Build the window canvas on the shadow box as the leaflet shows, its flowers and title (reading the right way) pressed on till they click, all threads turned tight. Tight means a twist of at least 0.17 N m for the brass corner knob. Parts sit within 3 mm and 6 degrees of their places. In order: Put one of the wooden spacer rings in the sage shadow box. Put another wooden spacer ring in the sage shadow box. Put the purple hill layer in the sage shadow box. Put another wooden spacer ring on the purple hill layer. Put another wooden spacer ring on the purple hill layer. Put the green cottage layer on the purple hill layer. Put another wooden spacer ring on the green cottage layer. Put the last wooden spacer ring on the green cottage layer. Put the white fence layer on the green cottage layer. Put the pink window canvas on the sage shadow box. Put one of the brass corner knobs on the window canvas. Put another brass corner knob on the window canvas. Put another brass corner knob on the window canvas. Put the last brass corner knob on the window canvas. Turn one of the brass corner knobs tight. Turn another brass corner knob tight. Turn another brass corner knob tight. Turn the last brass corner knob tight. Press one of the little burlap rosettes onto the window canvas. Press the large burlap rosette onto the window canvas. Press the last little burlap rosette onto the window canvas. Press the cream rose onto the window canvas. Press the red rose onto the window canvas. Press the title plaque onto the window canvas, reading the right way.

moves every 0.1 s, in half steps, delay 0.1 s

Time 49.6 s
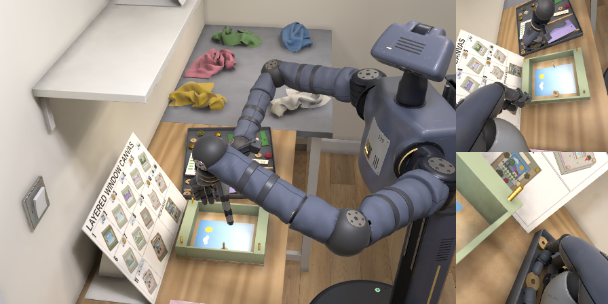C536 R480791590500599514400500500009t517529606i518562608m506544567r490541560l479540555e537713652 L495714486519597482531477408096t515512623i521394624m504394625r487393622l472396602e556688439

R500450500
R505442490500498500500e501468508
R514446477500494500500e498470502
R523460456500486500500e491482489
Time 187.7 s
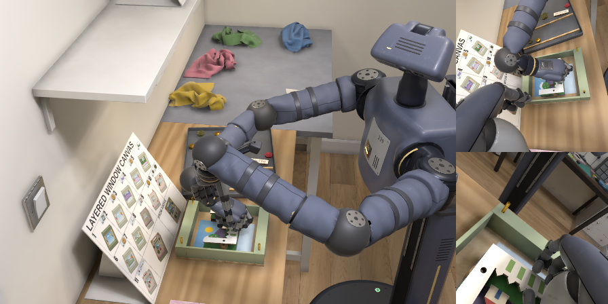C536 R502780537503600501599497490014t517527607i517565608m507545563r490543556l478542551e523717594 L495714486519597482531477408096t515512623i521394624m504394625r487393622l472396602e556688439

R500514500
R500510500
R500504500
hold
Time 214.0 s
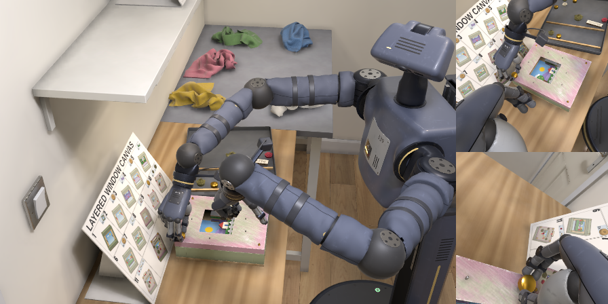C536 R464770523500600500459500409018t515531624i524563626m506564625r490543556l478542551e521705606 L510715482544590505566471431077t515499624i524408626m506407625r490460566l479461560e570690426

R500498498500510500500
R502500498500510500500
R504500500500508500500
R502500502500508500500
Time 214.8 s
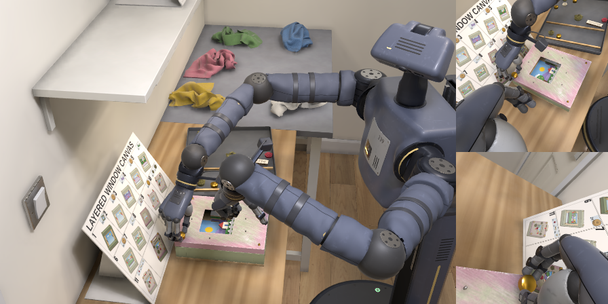C536 R464770523500600500447500416018t515531624i524563626m506564625r490543556l478542551e521701607 L510715482544590506567471431077t515499624i524408626m506407625r490460566l479461560e570690426

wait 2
Rt501506498i500496499m500497499
Rt499500500i500499500m500499500
Rt500498500i500502500m500502500
Rt500498500i499503500m500503500
Rt501497500i500504500m500504500
Rt501495500i500506500m500505500r500499502l500499501
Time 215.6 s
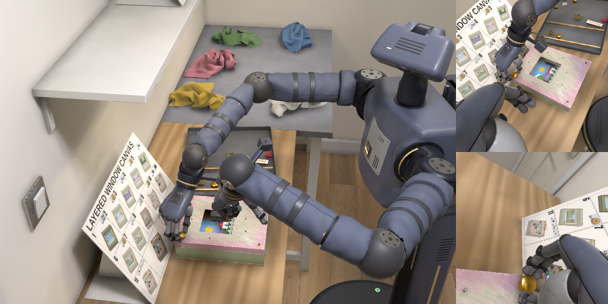C536 R464770523500600500445500416022t514528624i524565626m506566625r490543556l478542551e521700607 L510715482544590505566471431077t515499624i524408626m506407625r490460566l479461560e570690426

Rm500503500r500496503l501498505
Rr500499505l500499503
Rr500499503l501499505
Rr500501505l500499504
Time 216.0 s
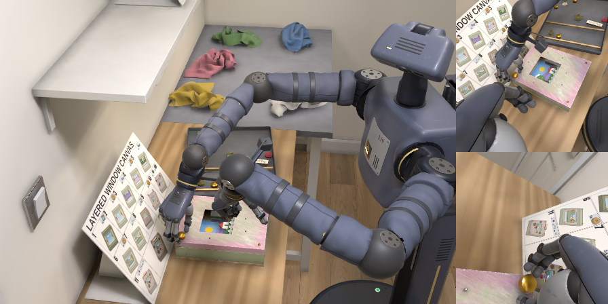C536 R464770523500600500445500416032t515524624i524571626m506570625r490540559l478540555e521700607 L510715482544590505566471431077t515499624i524408626m506407625r490460566l479461560e570690426

R500494500
R500484500l500499502
R500470502m501500500r500500502
R500458504l501500501
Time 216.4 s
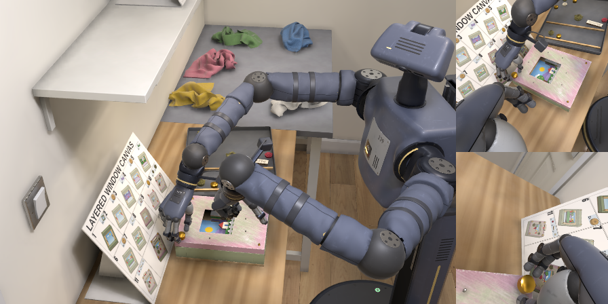C536 R464769523500600500445500416032t515524624i524571626m506570625r490541564l478539559e521700607 L510715482544590505566471431077t515499624i524408626m506407625r490460566l479461560e570690426

R503462516
R505482536500502500500r500499501
R509500569500506500500i500499500e507482563
R513510599500508500500e516478587
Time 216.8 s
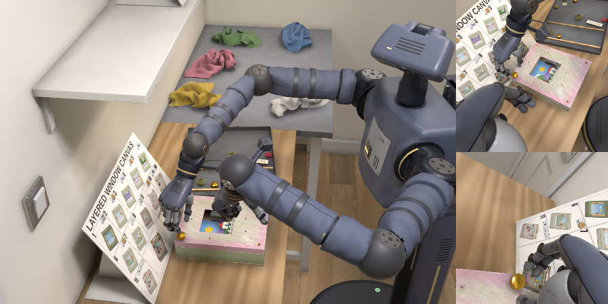C536 R465762527500600500445500417032t515523624i524571626m507570625r490541565l479539559e521696612 L510715482544590506566471431077t515499624i524408626m506407625r490460566l479461560e570690426

R517512622500508500500e523484602
R520514632500508498500e534490611
R520512634500508498500
R518514634500508500500
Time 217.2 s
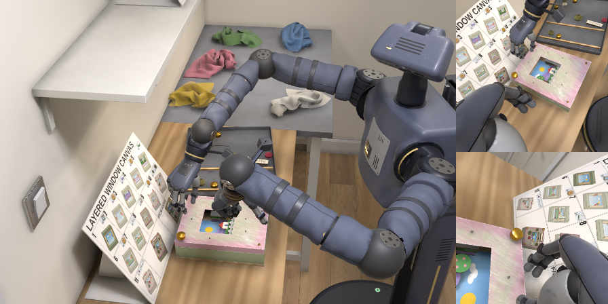C536 R468765551500600500440500420032t515523624i524570626m507570625r490540566l479539560e526692632 L510715482544590506566471431077t515499624i524408626m506407625r490460566l479461560e570690426

R518514634500508500500e555510600
R520514634500508498500e561506593
R520512634500508498500
R518512634502508498500
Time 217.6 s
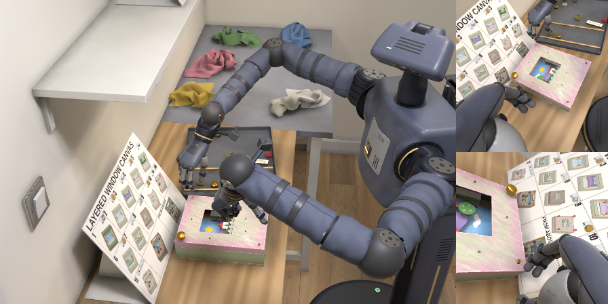C536 R472767579499600499435499424032t515523624i524570626m507570625r490540566l479539560e538694654 L510715482544590506566471431077t515499624i524408626m506407625r490460566l479461560e570690426

R518514634502510498500
R518514634500510500500e573516564
R520514634500508500500e572516555
R518512632500508500500e571518547
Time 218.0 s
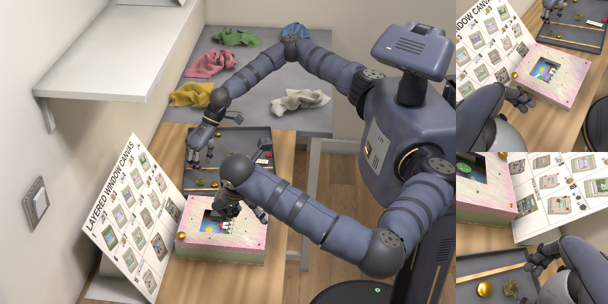C536 R477770608500600500430500429031t515523624i524570626m507570625r490540566l479539560e554698670 L510715482544590506566471431077t515499624i524408626m506407625r490460566l479461560e570690426

R518514634500508498500e567514539
R518514634500508498500
R518514634502510500500
R518514634502510500500
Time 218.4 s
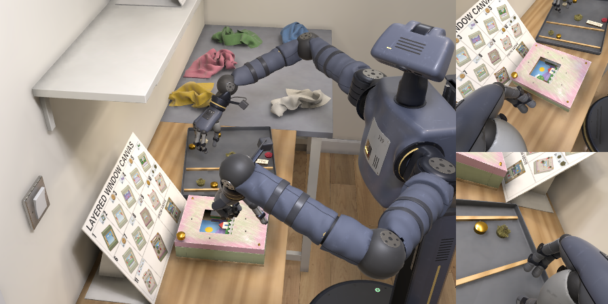C536 R481773636500600499426500433031t515523624i524570626m507570625r490540566l479539560e569701679 L510715482544590506566471431077t515499624i524408626m506407625r490460566l479461560e570690426

R518512630500508500500
R517512624500508500500
R514512605502506500500
R510512579502504500500
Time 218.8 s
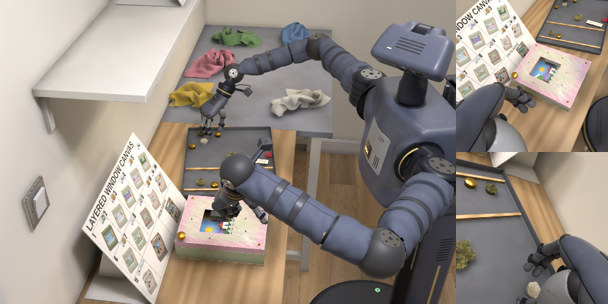C536 R485776664500600499421499438031t515523624i524570626m507570625r490540566l479539560e577703682 L510715482544590505567471431077t515499624i524408626m506407625r490460566l479461560e570690426

R507518547500504500500
R503532518
R500532504
R500518500
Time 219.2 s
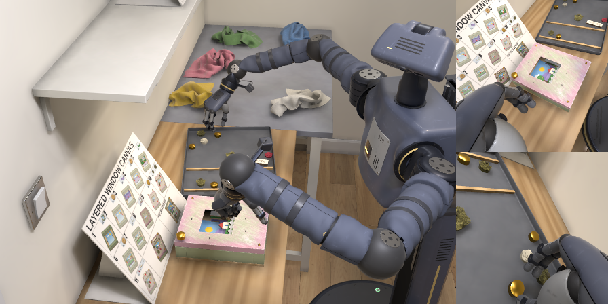C536 R487780676500600500420499440031t515523624i524570626m507570625r490540566l479539560e578705682 L510715482544590505567471431077t515499624i524408626m506407625r490460566l479461560e570690426

hold
hold
R502504498
R502512498502498498500
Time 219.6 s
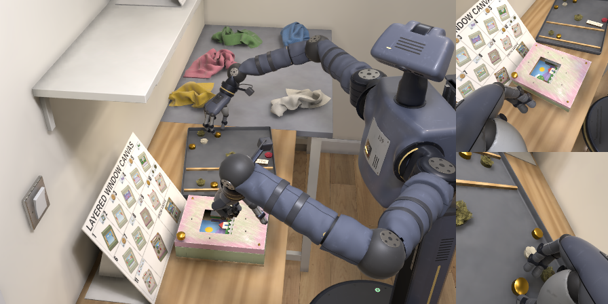C536 R487783676500600500420500440031t515523624i524570626m507570625r490540566l479539560e577705682 L510715482544590505566471431077t515499624i524408626m506407625r490460566l479461560e570690426

R500516498
R500516500
R500514500
R500512500e490496499
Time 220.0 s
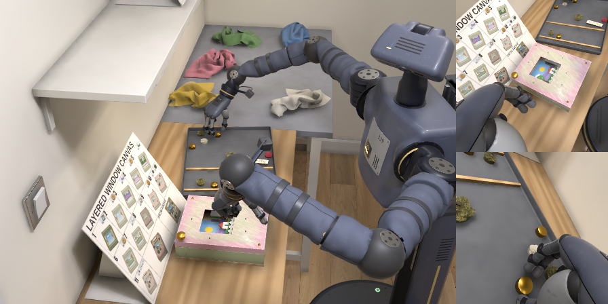C536 R487785676501600501420501440031t515523624i524570626m507570625r490540566l479539560e576706682 L510715482544590505566471431077t515499624i524408626m506407625r490460566l479461560e570690426

hold
hold
hold
hold
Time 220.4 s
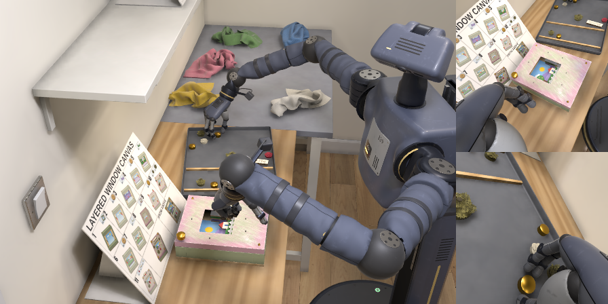C536 R487787676500600501420501440031t515523624i524570626m507570625r490540566l479539560e575705681 L510715482544590505566471431077t515499624i524408626m506407625r490460566l479461560e570690426

Rt500504500i500494500m500495500
hold
Rt500504500i500493500m500495500
Rt500504501m500496500
hold
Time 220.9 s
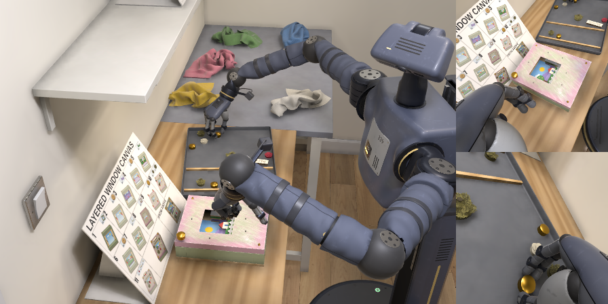C536 R487787676500600501420501440022t515527624i524563626m507565625r490540566l479539560e575705681 L510715482544590505566471431077t515499624i524408626m506407625r490460566l479461560e570690426

Rt500500499i500497499m500499499
Rt500505498i499495499m499497499r500500499l500500499
Rt501510497i499493498m499495498r500500497l500500497
Rt501512497
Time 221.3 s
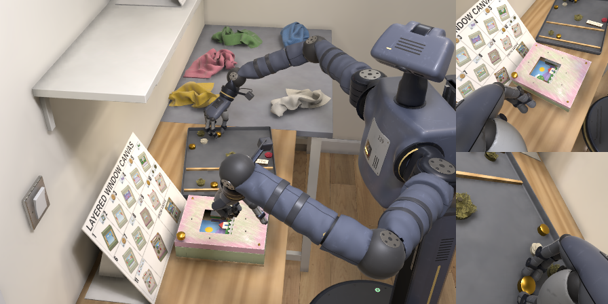C536 R487787676500600501420501440019t515528624i524561626m506563625r490540565l479539559e575705681 L510715482544590505566471431077t515499624i524408626m506407625r490460566l479461560e570690426

Rt501510498i499496499r500500497l501500497
Rt501510498i499495499r500500497l501501498
Ri499494498l501501498
Rr500500497l500500498
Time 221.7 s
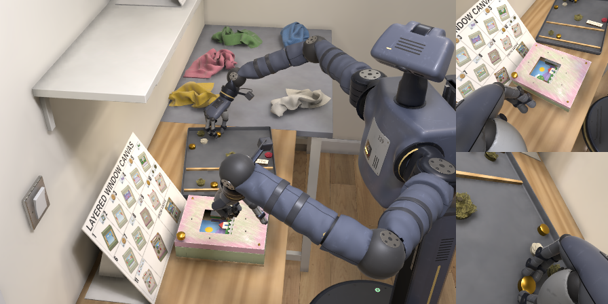C536 R487787676500600501420501440018t515529624i524561626m506563625r490540561l479540555e575705681 L510715482544590505566471431077t515499624i524408626m506407625r490460566l479461560e570690426

R500494496
R499486488r500501497l500500498
R495480466500498500500
R491478435500496500500
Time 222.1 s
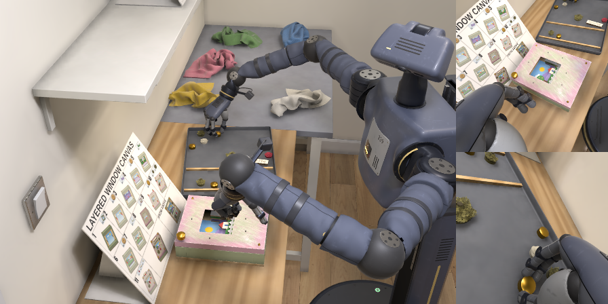C536 R487785674500600501420501440018t515529624i524561625m506563625r490541558l479540553e575705682 L510715482544590505566471431077t515499624i524408626m506407625r490460566l479461560e570690426

R487478407500494500500i499495499r499501498l500501499
R482476386500492500500
R481474376498492500500
R481474374498492500500r500502499l500501499e463486485
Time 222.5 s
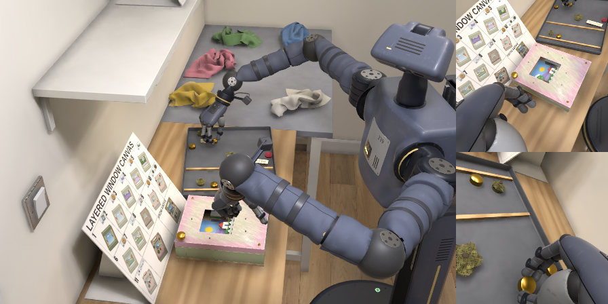C536 R483780653500600501423501436018t515529624i524561626m506563625r490542556l478541552e574704681 L510715482544590505566471431077t515499624i524408626m506407625r490460566l479461560e570690426

R483476374500492500500t500508498e453480478 Le500496500
R483474374500490500500e446480472
R483474374500490500500i499495498m500497499e444482468
R481474374500492500500r500500501e441478462
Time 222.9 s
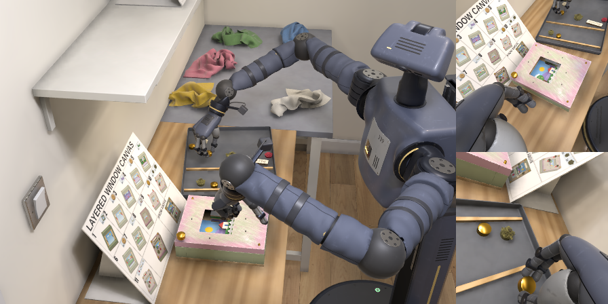C536 R480775626501600501428501431018t515529624i524561626m506563625r490543556l478542551e564700677 L510715482544590505566471431077t515499624i524408626m506407625r490460566l479461560e570690426

R481474374498492500500t501508498l500500501e435476453
R481474374498492500500t501509498
R483474374500492502500m500496499
R483474374500492502500t501510497r500500499l501500499
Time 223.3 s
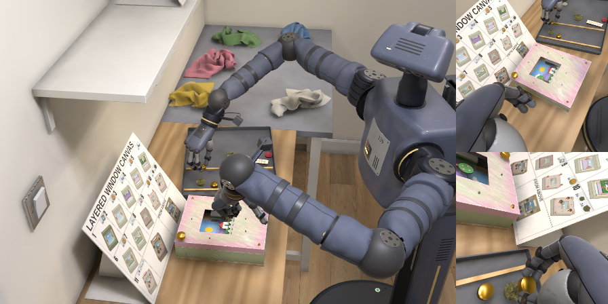C536 R475770600501600500432501427018t515529624i524561625m506563625r490543557l478542552e550695667 L510715482544590505566471431077t515499624i524408626m506407625r490460566l479461560e570690426

R483474376500492500500i499494498e437480427
R483476380500492500500e442476421
R486478397500492502500
R490484423500494500500
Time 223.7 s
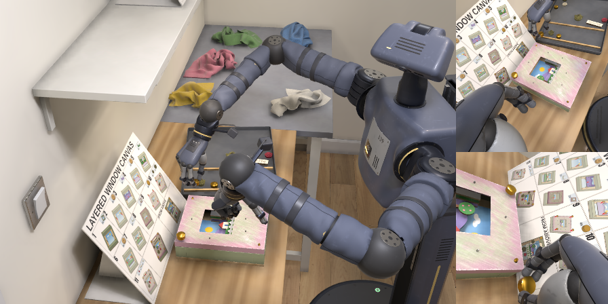C536 R471765574500600501437501423018t515529624i524561625m506563626r490543556l478542551e537691651 L510715482544590505566471431077t515499624i524408626m506407625r490460566l479461560e570690426

R493490453m500495498
hold
R500498498
hold
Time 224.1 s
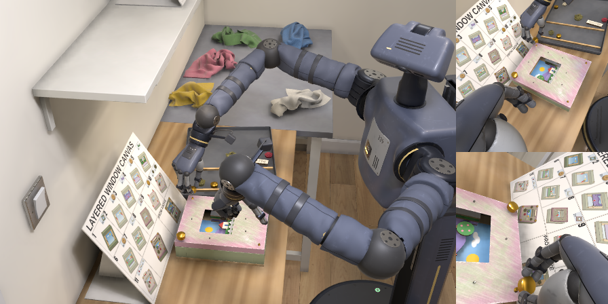C536 R470763565501600501438501422018t515529624i524561625m506563625r490543556l478542551e532690643 L510715482544590505566471431077t515499624i524408626m506407625r490460566l479461560e570690426

hold
R500508500
R500518500
R500522500
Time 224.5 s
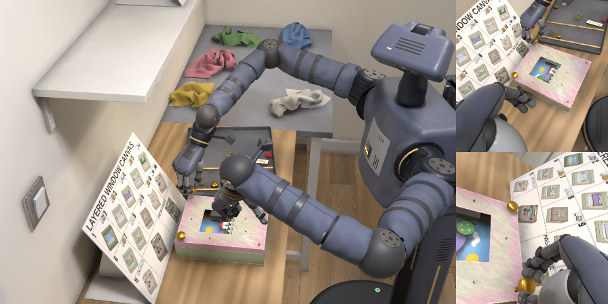C536 R470764565501600501438501422018t515529624i524561625m506563625r490543556l478542551e532690643 L510715482544590505566471431077t515499624i524408626m506407625r490460566l479461560e570690426

R500520500
R500518500
R500514500
R500508500
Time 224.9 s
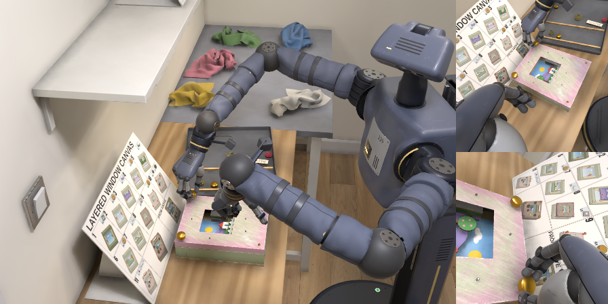C536 R470768565501600501438501422018t515529624i524561625m506563625r490543556l478542551e531693643 L510715482544590505566471431077t515499624i524408626m506407625r490460566l479461560e570690426

R500506502
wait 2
R500500500
R500500498
R502500498
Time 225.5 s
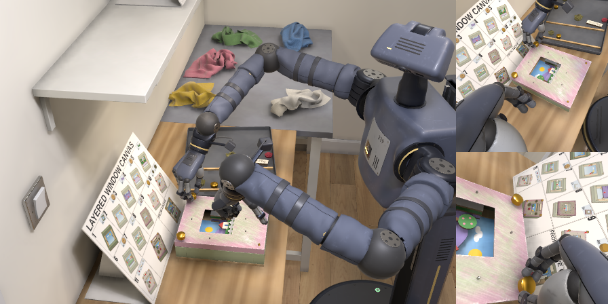C536 R470770565501600501438501422018t515529624i524561625m506563625r490543556l478542551e531694643 L510715482544590505566471431077t515499624i524408626m506407625r490460566l479461560e570690426

R504500500500502500500
R502500502
Rt502512497
R500500502t502513496i499493498m500494497
Rt502514496
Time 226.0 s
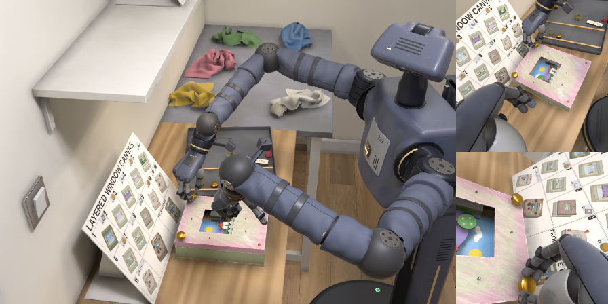C536 R470770565500600501437501422018t515529624i524561625m506563625r490543556l478542551e531693643 L510715482544590505566471431077t515499624i524408626m506407625r490460566l479461560e570690426

R500500500t502514496i498492498m500493497
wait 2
Rt502510497i499494498m500495498
Rt501504499i500498499m500498499
Rt500499500i500501500m500501500
Rt500498500i500502500m500502500
Rt500497500i500503500m500503500
Rt500496500i500504500m500504500
Rt500496500i500508500m500505500r500498504l500499504
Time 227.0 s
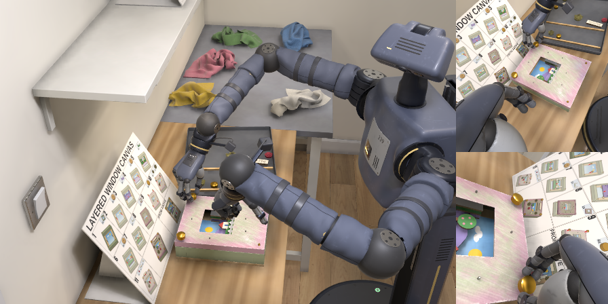C536 R470770565501600501437501422023t515527624i524563626m506565625r490543556l478542551e531694643 L510715482544590505566471431077t515499624i524408626m506407625r490460566l479461560e570690426

Rt500498500i500506500r500499504l500499503
Rr500498507l501498505
Rl500500503
R500498500r500500503l500500503e500492498
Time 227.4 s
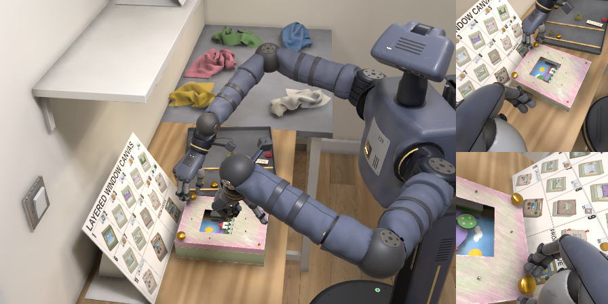C536 R470770565501600501437501422032t515523624i524570626m506570625r490541560l478540554e531694643 L510715482544590505566471431077t515499624i524408626m506407625r490460566l479461560e570690426

R500488500r500500502l500500502
R500476500r500500502
R500464500500502500500l500500501
R500458504500504500500r500500502l500500501
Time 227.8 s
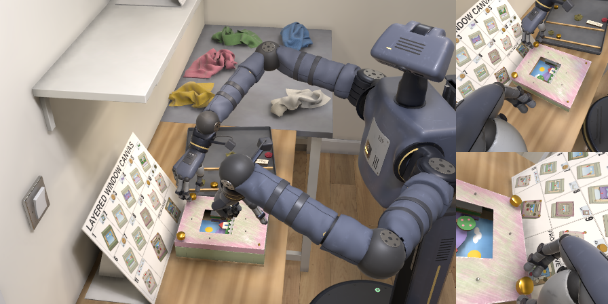C536 R470768565501600501437501422032t515523624i524570626m506570625r490541565l478540558e531692643 L510715482544590505566471431077t515499624i524408626m506407625r490460566l479461560e570690426

R501472514500512500500
R500494528500522500500
R497508546500536500500l501499501
R495512562500550500500e520492530
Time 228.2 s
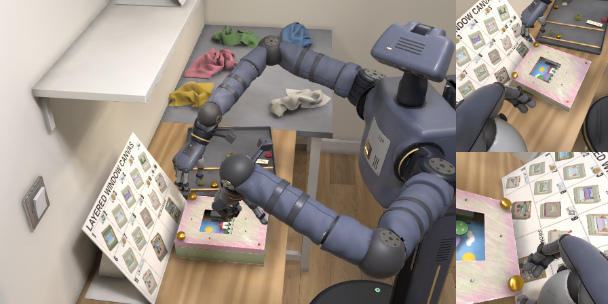C536 R470762568501600501430501428032t515523624i524570626m506570625r490541566l478540559e533688645 L510715482544590505566471431077t515499624i524408626m506407625r490460566l479461560e570690426

R495514572500558500500e522500534
R495516574500560500500e520506532
R495516574500562500500e516508525
R495516574500562500500e514512523
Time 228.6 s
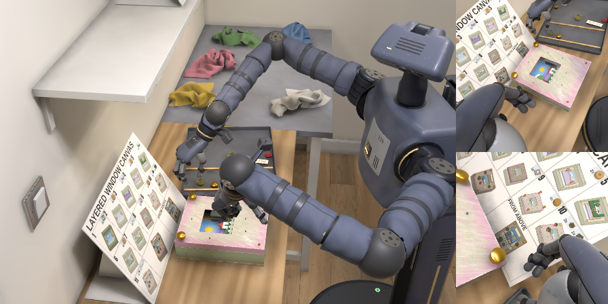C536 R469765583501600500408501461032t515523624i524570626m506570625r490541567l479539559e537687651 L510715482544590505566471431077t515499624i524408626m506407625r490460566l479461560e570690426

R495516574500562500500e511510517
R495516574500562500500e507506511
R495516574500562500500
R495514574500562500500
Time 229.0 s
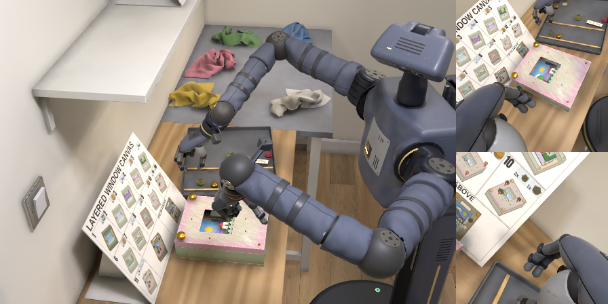C536 R468769599500600500400500506032t515523624i524570626m506570625r490541567l479539560e540689656 L510715482544590505566471431077t515499624i524408626m506407625r490460566l479461560e570690426

R494514576502562500500
R494516576502562498500
R495516574500562498500e492508493
R495516574500562500500e493502491
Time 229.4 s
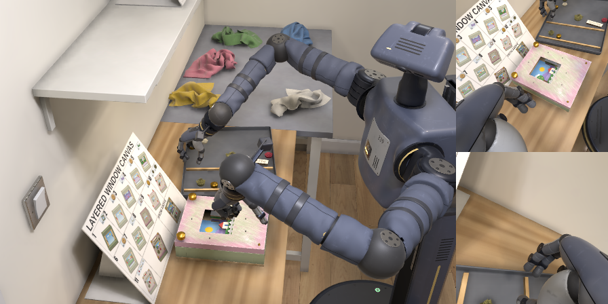C536 R467772615500600500413501549032t515523624i524570626m506570625r490541567l479539560e541692657 L510715482544590505567471431077t515499624i524408626m506407625r490460566l479461560e570690426

R495516574502560500500
R495514574502560500500
R495514574500562500500
R495516574500562500500
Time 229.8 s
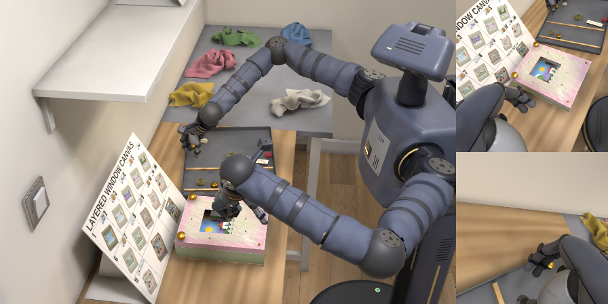C536 R466775631500600500444500583032t515523624i524570626m506570625r490541567l479539560e539694655 L510715482544590505566471431077t515499624i524408626m506407625r490460566l479461560e570690426

R495516574500560500500
R495516574500560500500e485518481
R495514568500556498500e482516475
R496512558502548498500
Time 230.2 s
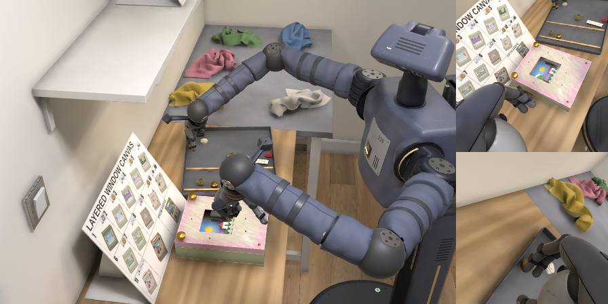C536 R465779647500600499486501599032t515523624i524570626m506570625r490541567l479539560e536698652 L510715482544590505567471431077t515499624i524408626m506407625r490460566l479461560e570690426

R497516542502536500500
R498518526500522500500
R499512512
R502504504500502500500
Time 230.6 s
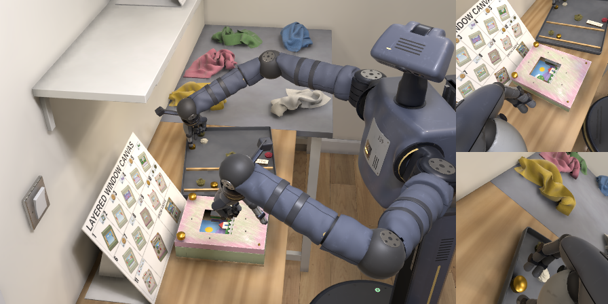C536 R464782656500600499513501599032t515523624i524570626m506570625r490541567l479539560e533703648 L510715482544590505567471431077t515499624i524408626m506407625r490460566l479461560e570690426

hold
hold
R498506500502500500500
R496512500
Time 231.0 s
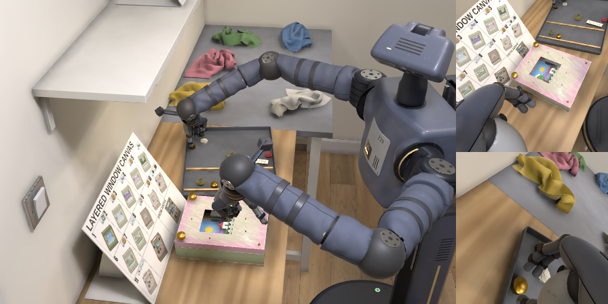C536 R464782657500600499514501599032t515523624i524570626m506570625r490541567l479539560e533703648 L510715482544590505566471431077t515499624i524408626m506407625r490460566l479461560e570690426

R496516500502500500500
R498516500
R500516500
R502510500
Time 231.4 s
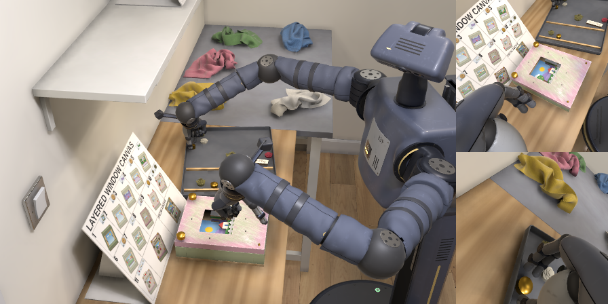C536 R463786657500600500515500599032t515523624i524570626m506570625r490541567l479539560e532705646 L510715482544590505566471431077t515499624i524408626m506407625r490460566l479461560e570690426

R500504500
R500502500
hold
hold
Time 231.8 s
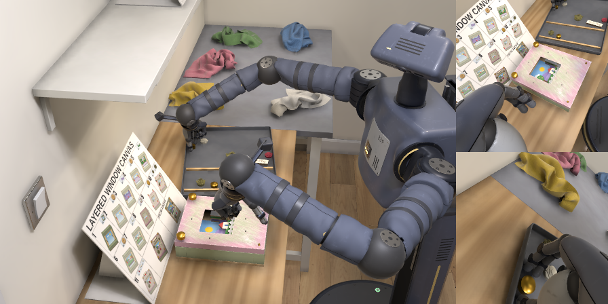C536 R463787657500600500515500599032t515523624i524570626m506570625r490541567l479539560e532706646 L510715482544590505566471431077t515499624i524408626m506407625r490460566l479461560e570690426

Rt500503500i500494499m500496500
Rt500504500m500495500
Ri500494500m500495500
Rt500503500i500496500m500495500
Rt500503500
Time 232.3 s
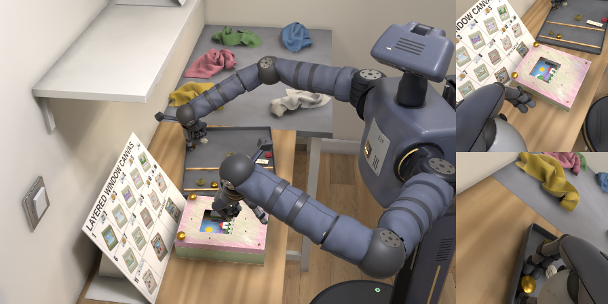C536 R463787657500600500515500599023t515527624i524565625m506565625r490541567l479539560e532706646 L510715482544590505566471431077t515499624i524408626m506407625r490460566l479461560e570690426

hold
Rt501503499i499498499r500500499
Rt501508498i499496499m500496498r500500497l500500498
Rt501513496i499494498m499494497
